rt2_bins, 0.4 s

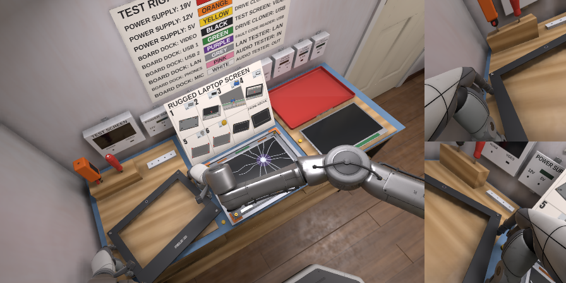R 712 268 841, -3 12 -99, 97 23 0, 69, tips 9 -10 132, 17 104 136, 7 47 80, -11 43 71. L 608 613 843, 5 -13 -99, -94 -35 0, 68, tips 9 10 133, 16 -103 137, 6 -47 80, -11 -44 71. Base. Camera 335 300 1726, 51 -17 -85, -46 -88 -10

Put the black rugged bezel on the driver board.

0 128 127 114 128 128 128 122 128 128 128 128 128 128 128 128 128 128 128 128 128 129 114 128 128 128 93 128 127 128 128 127 127 128 128 128 128 128 128 128 128 128
